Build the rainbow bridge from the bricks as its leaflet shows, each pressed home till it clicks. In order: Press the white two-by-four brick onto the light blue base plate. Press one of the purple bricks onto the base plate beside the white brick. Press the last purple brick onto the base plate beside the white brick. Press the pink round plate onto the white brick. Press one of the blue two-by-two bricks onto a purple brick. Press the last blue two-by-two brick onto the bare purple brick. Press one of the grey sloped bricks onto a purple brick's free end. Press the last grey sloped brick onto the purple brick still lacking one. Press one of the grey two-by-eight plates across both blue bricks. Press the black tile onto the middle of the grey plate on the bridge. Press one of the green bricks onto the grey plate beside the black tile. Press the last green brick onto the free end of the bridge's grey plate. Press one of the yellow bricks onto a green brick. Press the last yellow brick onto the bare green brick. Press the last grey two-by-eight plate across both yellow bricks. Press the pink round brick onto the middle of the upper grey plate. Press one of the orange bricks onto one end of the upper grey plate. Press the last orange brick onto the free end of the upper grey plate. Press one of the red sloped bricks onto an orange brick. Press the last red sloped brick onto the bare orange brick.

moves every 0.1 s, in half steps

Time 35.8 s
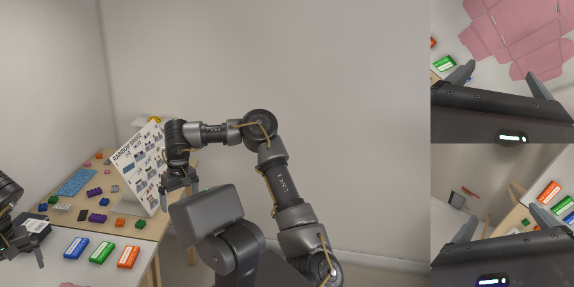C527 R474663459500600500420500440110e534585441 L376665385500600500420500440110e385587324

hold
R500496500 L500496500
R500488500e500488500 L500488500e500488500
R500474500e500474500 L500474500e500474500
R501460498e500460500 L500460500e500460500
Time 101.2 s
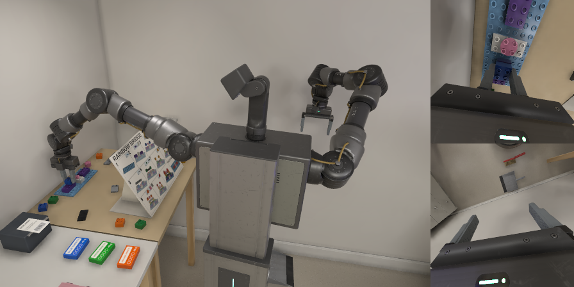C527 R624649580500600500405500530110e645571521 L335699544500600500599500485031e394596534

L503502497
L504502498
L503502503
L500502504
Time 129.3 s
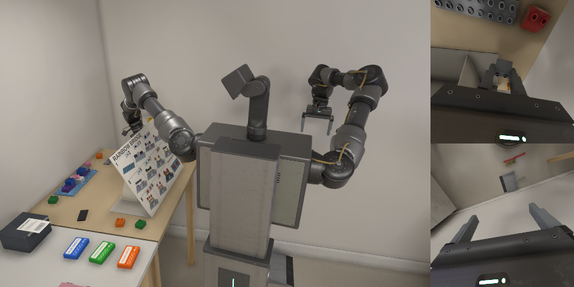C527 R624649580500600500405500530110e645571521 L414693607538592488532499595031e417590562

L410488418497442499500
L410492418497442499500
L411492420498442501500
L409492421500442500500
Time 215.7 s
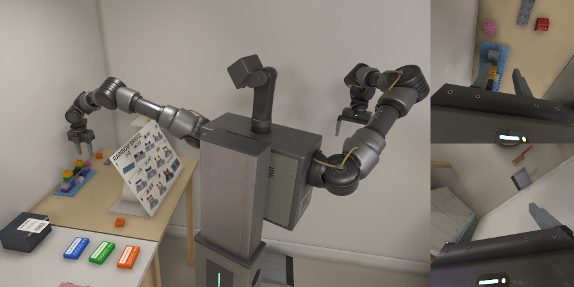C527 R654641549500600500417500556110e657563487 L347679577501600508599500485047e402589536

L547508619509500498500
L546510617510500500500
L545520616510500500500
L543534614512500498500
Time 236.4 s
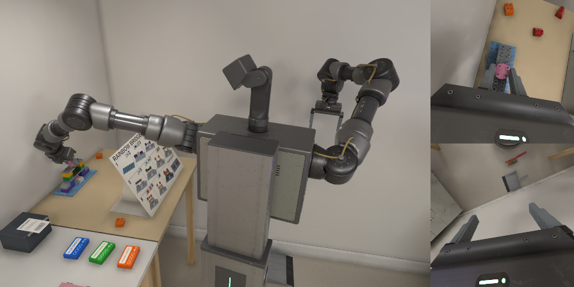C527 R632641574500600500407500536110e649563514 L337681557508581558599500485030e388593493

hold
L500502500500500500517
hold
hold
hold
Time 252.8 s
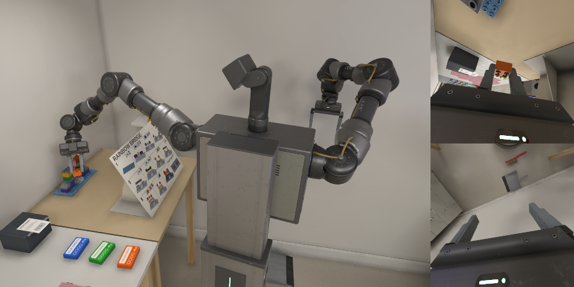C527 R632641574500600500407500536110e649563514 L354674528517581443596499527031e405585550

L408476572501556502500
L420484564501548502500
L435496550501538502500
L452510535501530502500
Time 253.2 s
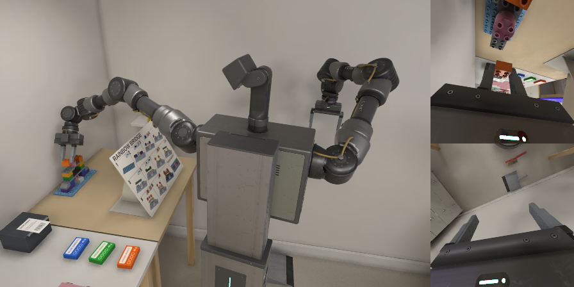C527 R632641574500600500407500536110e649563514 L338671540497581441600499494031e407593558

L472514520501520502500
hold
hold
hold
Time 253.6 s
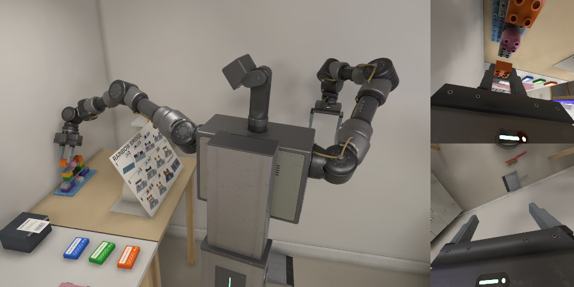C527 R632641574500600500407500536110e649563514 L335673543491581442599500485031e407596559

hold
hold
hold
L500508500
L502514499
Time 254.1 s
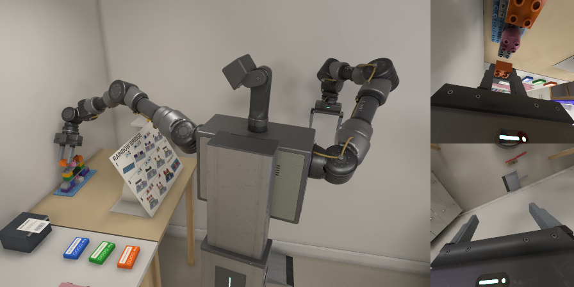C527 R632641574500600500407500536110e649563514 L335674543491581442599500485031e407596559

L502520499
L501522502
L500524500
L500522500
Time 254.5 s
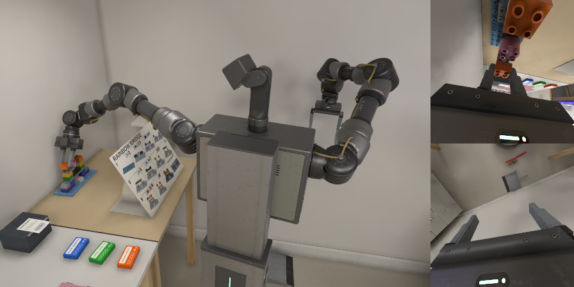C527 R632641574500600500407500536110e649563514 L335678543491581442599500485031e407599559

L500516500
L498510501
L499506498
L501504497
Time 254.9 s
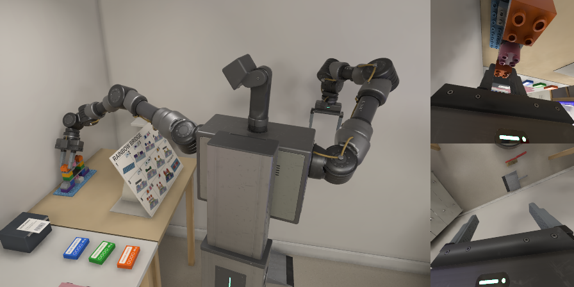C527 R632641574500600500407500536110e649563514 L334680543491581442599500485031e406601559

L504500498
L504500500
L502500504
L500500504
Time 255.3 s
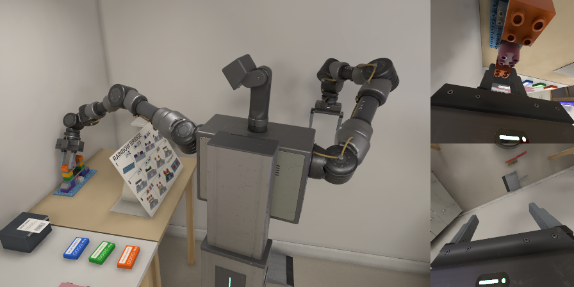C527 R632641574500600500407500536110e649563514 L335681543491581442599500485031e406600559

L496500502
hold
L498502496
L501504497
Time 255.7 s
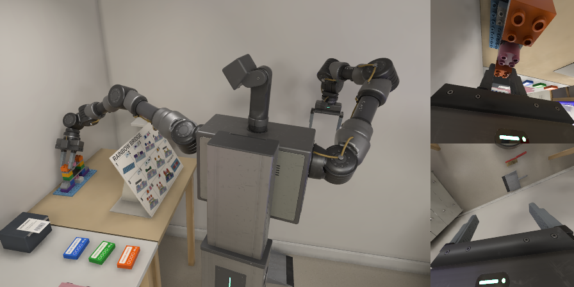C527 R632641574500600500407500536110e649563514 L334681543491581442599500485031e406601559

L501508497502500499500
L501514497
L500520496
L502522495
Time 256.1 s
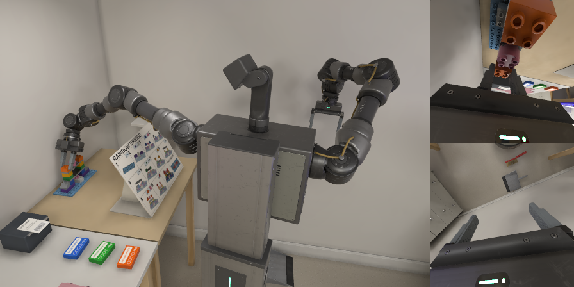C527 R632641574500600500407500536110e649563514 L335681543490581442599501485031e406601559

L500518496503500496500
hold
L501512497501500497500
L501506497
L502504499
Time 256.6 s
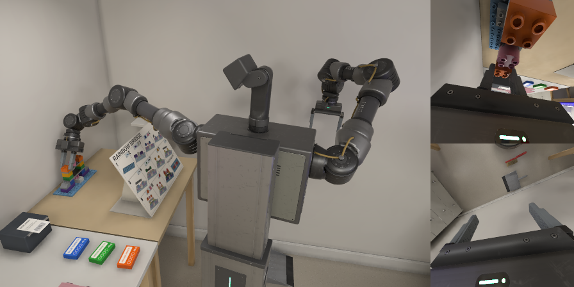C527 R632641574500600500407500536110e649563514 L335681543490581442599501485031e406601559

L502502499
L502502499499500498500
hold
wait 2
L500502500499500498517
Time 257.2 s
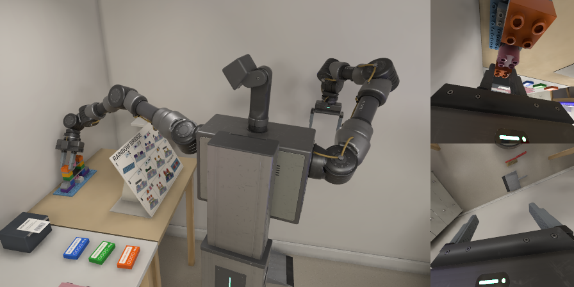C527 R632641574500600500407500536110e649563514 L335681543491581442599500485031e406601559

hold
hold
hold
L501486497
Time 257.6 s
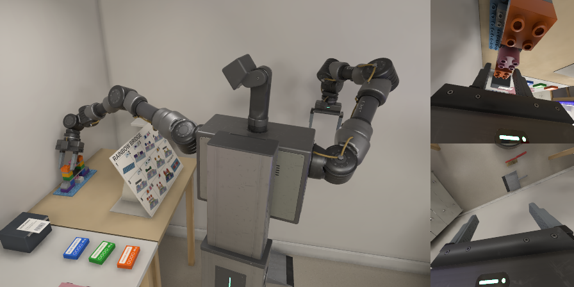C527 R632641574500600500407500536110e649563514 L335682543491581442599500485048e406602559

L501466497
L508448507504494503500
L519438520508484503500
L539450543512474505500
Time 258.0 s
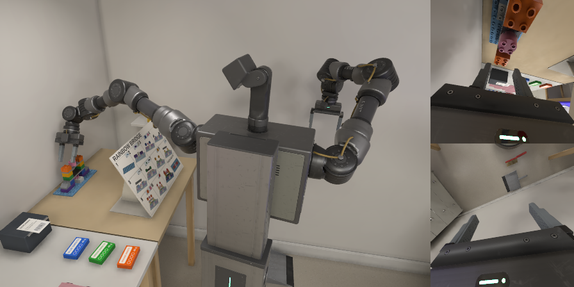C527 R632641574500600500407500536110e649563514 L337672546494583444600502491048e408595559

L559480571515466508500
L576510592519462511500
L583526600521460510500
L581530601521460510500
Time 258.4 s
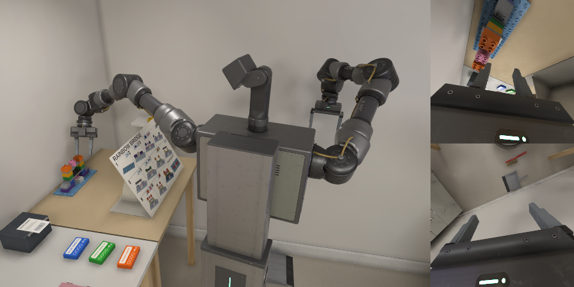C527 R632641574500600500407500536110e649563514 L351674564501589454598508518048e412589561

L580532599520458508500
L580530599521458510500
L580532599521458510500
L580530599521460510500
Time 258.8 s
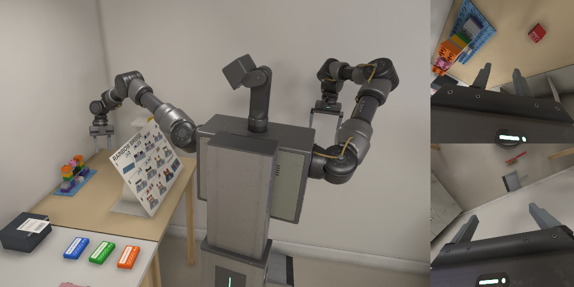C527 R632641574500600500407500536110e649563514 L367680583505594468588511546048e414587562

L578532600521460510500e497508499
L578530600521458510500
L577530598521458510500
L577532598521460510500
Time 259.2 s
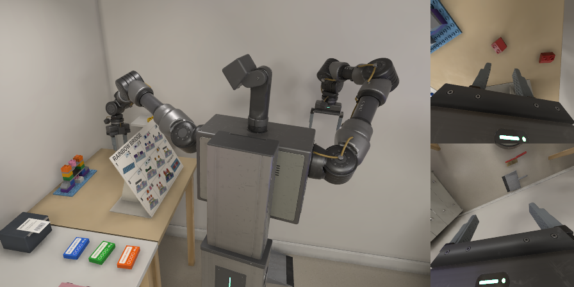C527 R632641574500600500407500536110e649563514 L382686603505598482571509570048e414589563

L577532598522460509500
L572534592520462508500
L559536580518466509500
L543536561514472506500
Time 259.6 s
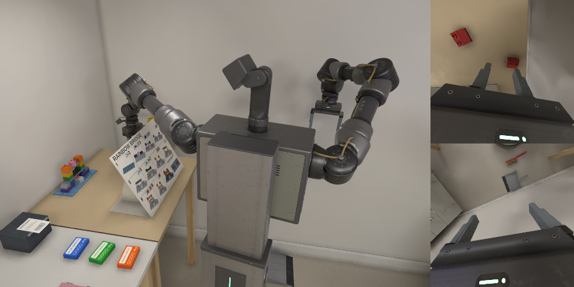C527 R632641574500600500407500536110e649563514 L396693620502600495552503586048e416593567

L529534541513480505500
L515526522508488503500
L506514508
L503504501
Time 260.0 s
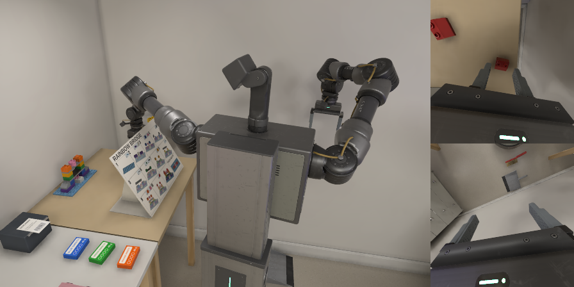C527 R632641574500600500407500536110e649563514 L398697624500600500545500589048e417596569

hold
hold
hold
hold
L499516498
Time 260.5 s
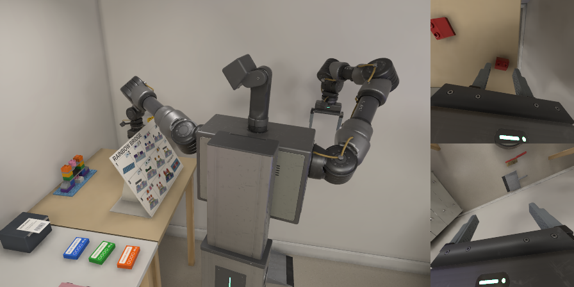C527 R632641574500600500407500536110e649563514 L399697624500600500545500589048e417596569

L499532498
L499540498
L500538500
L500528500
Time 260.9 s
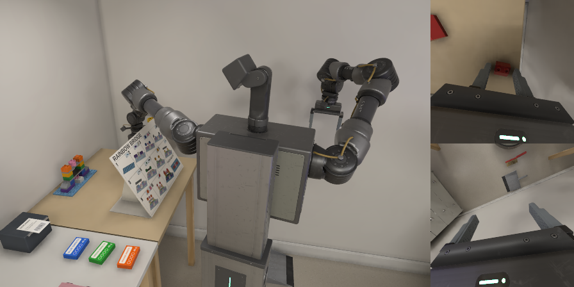C527 R632641574500600500407500536110e649563514 L399705624500600500545500589048e417600571

L499518498
hold
L502502499
hold
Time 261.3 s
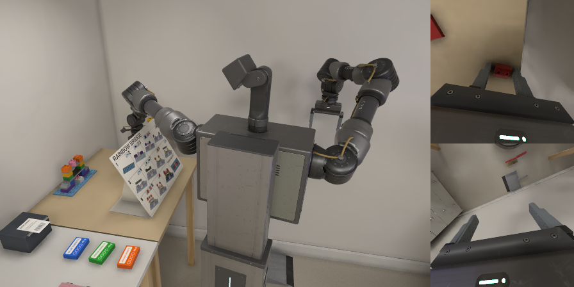C527 R632641574500600500407500536110e649563514 L398707624500600500545500589048e417602571

hold
hold
L500500500500500500460
L499500498500500500460
L499500498500500500460
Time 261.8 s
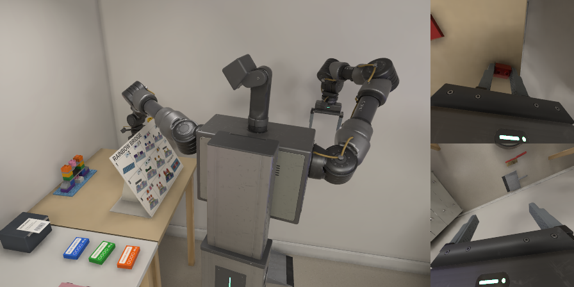C527 R632641574500600500407500536110e649563514 L398707624500600500545500589031e417602571

L500498500500500500466
hold
hold
L500488500
L499468498
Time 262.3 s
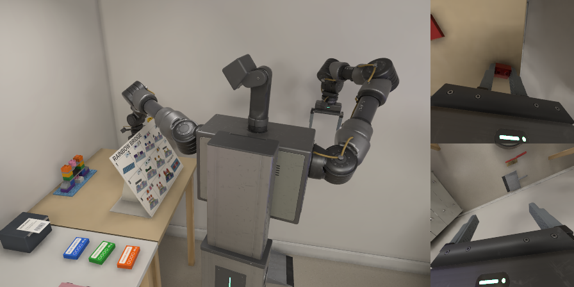C527 R632641574500600500407500536110e649563514 L398706624500600500545500589031e417602571

L492448488500506500500
L480436472500518500500
L459436449500530500500
L441446426500536500500
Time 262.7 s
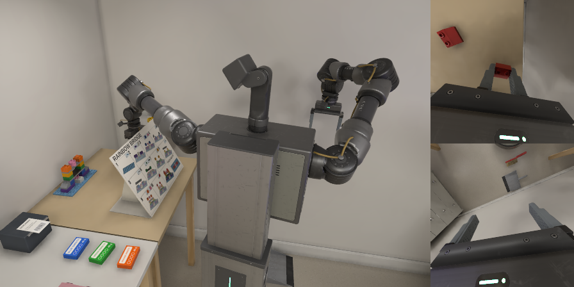C527 R632641574500600500407500536110e649563514 L395695619500600500554500584031e413593564

L428458413500540500500
L425466406498542501500
L425468407498542501500
L425468406498542501500
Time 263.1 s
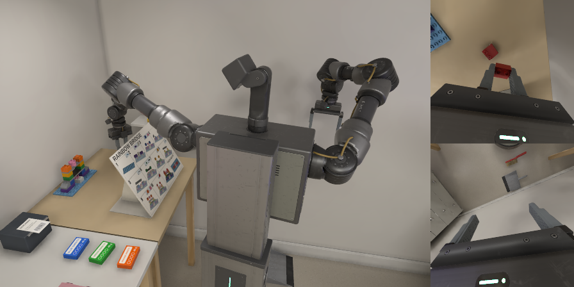C527 R632641574500600500407500536110e649563514 L380687601500600500576500566031e404586549

L425468406500542500500
L424468404498540501500
L422468405498540501500
L425470406498540501500
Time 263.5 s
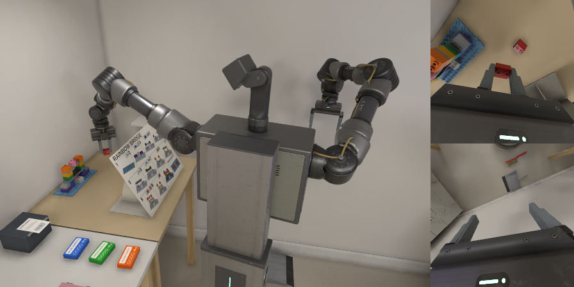C527 R632641574500600500407500536110e649563514 L365681583500600500591500542031e401579537

L425470406500542500500
L425468406500542500500
L422468405500542500500
L422470405499542503500
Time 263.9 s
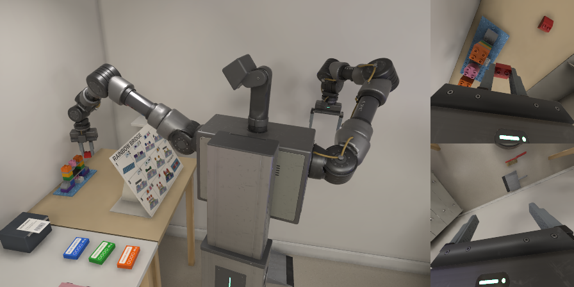C527 R632641574500600500407500536110e649563514 L350675564501600500599499514031e399574528

L427478411499538503500
L437486422500534500500
L449496438500528500500
L465510457500520500500
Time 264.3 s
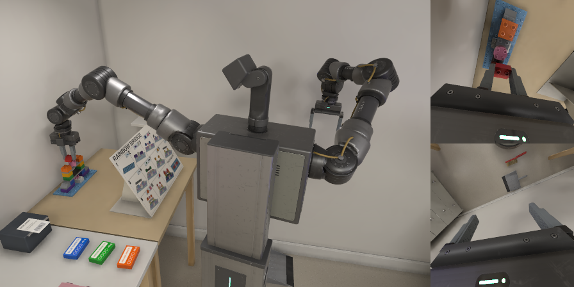C527 R632641574500600500407500536110e649563514 L337672548500600500600500490031e397575523

L481516476498512501500
L490510489498506501500
hold
hold
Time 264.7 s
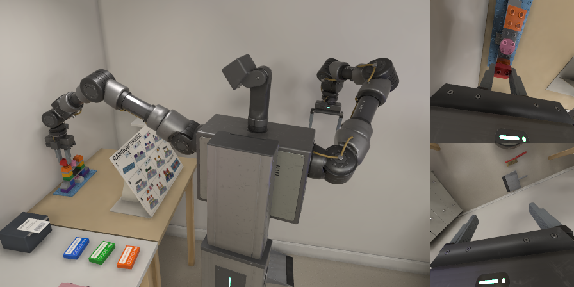C527 R632641574500600500407500536110e649563514 L335674545500600500599500485031e396578522

hold
L502500499
hold
L500506500
L500512500
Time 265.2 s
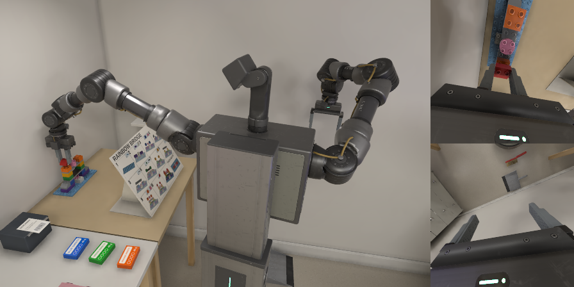C527 R632641574500600500407500536110e649563514 L335674545500600500599500485031e396578522

L500516500
L498512501
L499506498
L501502497
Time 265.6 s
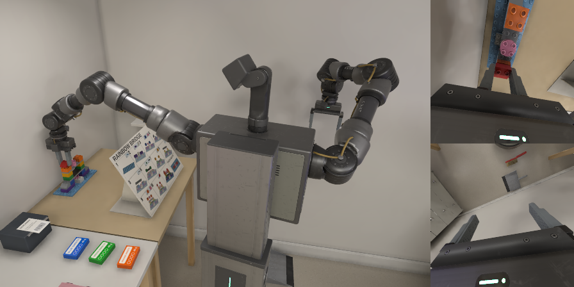C527 R632641574500600500407500536110e649563514 L335677545500600500599500485031e395579523

L504500498
L504500500
L502500504
hold
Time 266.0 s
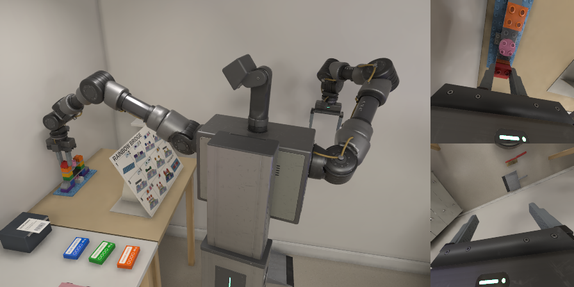C527 R632641574500600500407500536110e649563514 L335677545500600500599500485031e395579522

L496500502
L496500497
L499502498
L502504499
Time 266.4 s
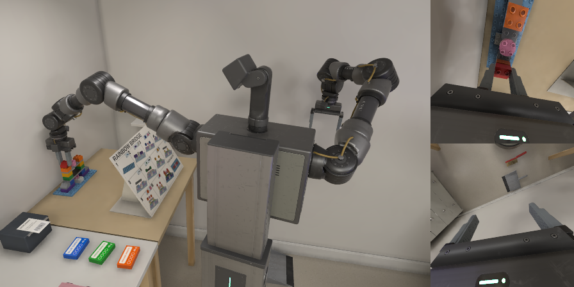C527 R632641574500600500407500536110e649563514 L335677545500600500599500485031e395580523

L502510499502500499500
L502516499502500499500
L502522499
L503526501
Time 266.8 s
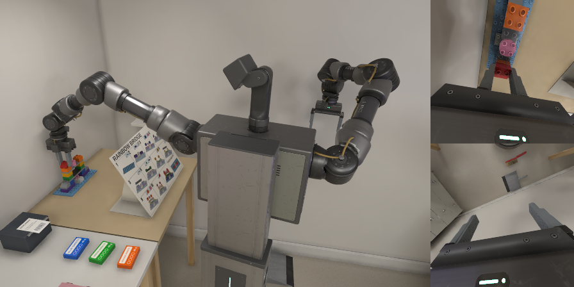C527 R632641574500600500407500536110e649563514 L335678545499600501599501484031e395580522

hold
hold
L503514501
L502508499
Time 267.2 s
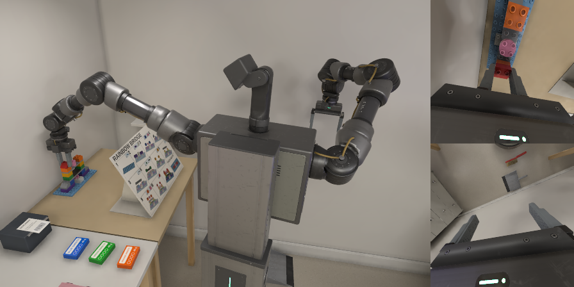C527 R632642573500600500407500536110e649564514 L335678545499600501599501485031e395580522

L502504499
L502502499
hold
hold
L500502500499500498517
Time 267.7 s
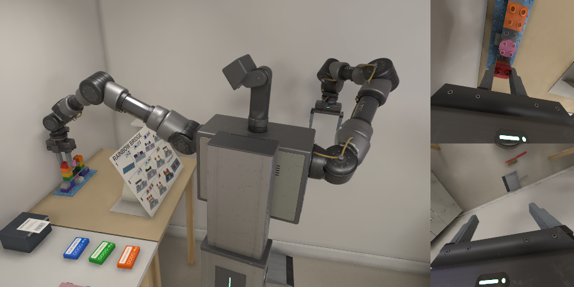C527 R632641574500600500407500536110e649563514 L335678545500600501599500485031e395580522

hold
hold
hold
hold
hold
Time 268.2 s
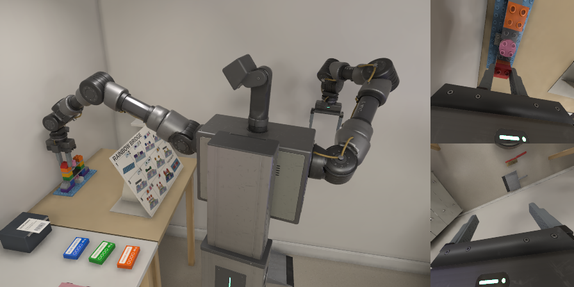C527 R632641574500600500407500536110e649563514 L335678545500600500599500485039e395580522

L500500500
hold
L502488499
L502468499
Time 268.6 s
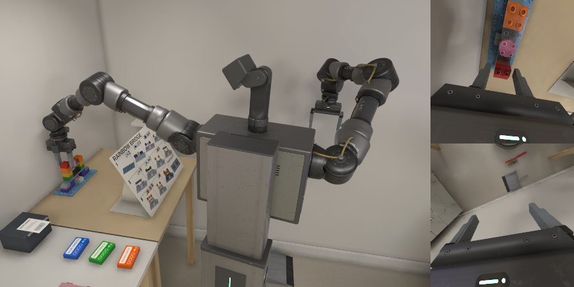C527 R632641574500600500407500536110e649563514 L335678545500600500599500485048e395580522

L505450506
L514438520500498500500
L531446540500496500500
L551466568500494500500
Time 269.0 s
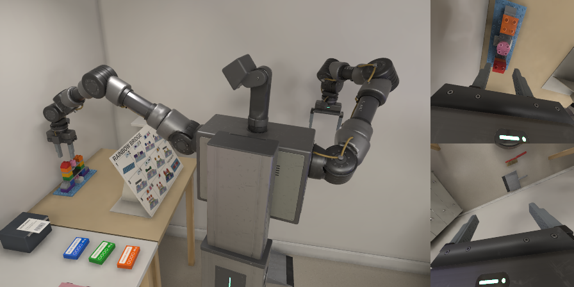C527 R632641574500600500407500536110e649563514 L338667549500600500599500486048e399573523

L563490587500494500500
L567504596500494500500
L566510594500494500500
L568510593500494500500
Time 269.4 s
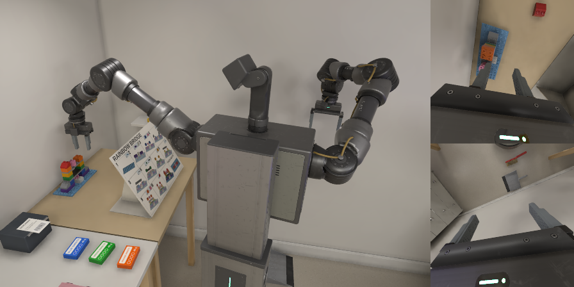C527 R632641574500600500407500536110e649563514 L350667567500600500599500490048e404569531

L568512593500494500500
L569514595502494499500
L567526592502494499500
L562540585500492500500
